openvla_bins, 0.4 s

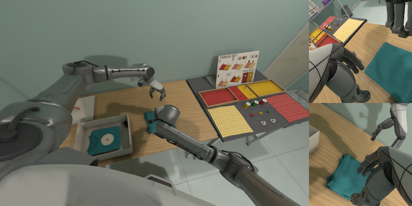R 22 112 730, -5 68 73, -17 -73 66, 50, tips 13 18 134, 25 84 135, 7 84 135, -11 84 131. L 13 -37 853, -9 64 76, -98 -20 5, 50, tips 13 -18 134, 25 -84 135, 6 -84 135, -11 -84 131. Base. Head 18 52. Camera 815, 0 -61 -79

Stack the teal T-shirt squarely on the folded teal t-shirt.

160 138 142 123 161 174 122 128 128 128 128 128 128 128 128 128 128 128 128 157 141 144 126 119 126 124 128 128 128 128 128 128 128 128 128 128 128 128 128 128 128 128 128
